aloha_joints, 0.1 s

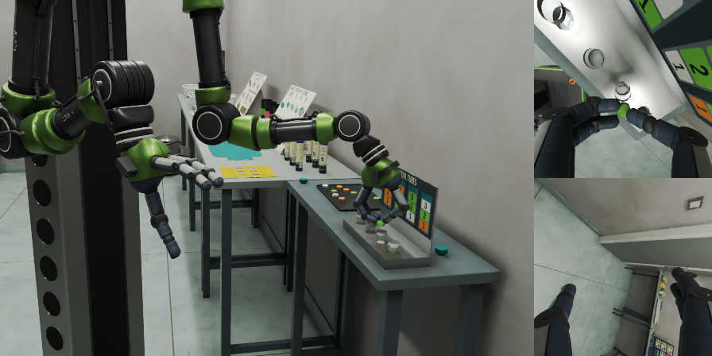R joints 9 -25 141 0 -99 0, 428 -274 230, 83 -13 -54, 53 -8 84, 126, tips 0 -75 146, 12 74 147, -12 74 147. L joints 11 -1 100 10 -57 166, 537 291 75, 7 0 -100, 100 -2 7, 7, tips 0 12 129, 12 -12 131, -12 -12 131. Torso joints 768. Base. Camera 894 -847 484, -49 83 -26, 86 51 3
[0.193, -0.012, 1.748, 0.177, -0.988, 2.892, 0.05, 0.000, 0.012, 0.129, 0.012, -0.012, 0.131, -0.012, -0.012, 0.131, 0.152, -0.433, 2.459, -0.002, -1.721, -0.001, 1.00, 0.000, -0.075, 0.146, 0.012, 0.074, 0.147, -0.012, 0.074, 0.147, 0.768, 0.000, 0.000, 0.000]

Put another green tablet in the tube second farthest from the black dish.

[0.221, -0.005, 1.700, 0.205, -0.954, 2.849, 0.00, 0.000, 0.009, 0.128, 0.012, -0.009, 0.130, -0.012, -0.009, 0.130, 0.151, -0.432, 2.458, -0.002, -1.721, 0.000, 1.00, 0.000, -0.075, 0.146, 0.012, 0.074, 0.147, -0.012, 0.074, 0.147, 0.768, 0.000, 0.000, 0.000]
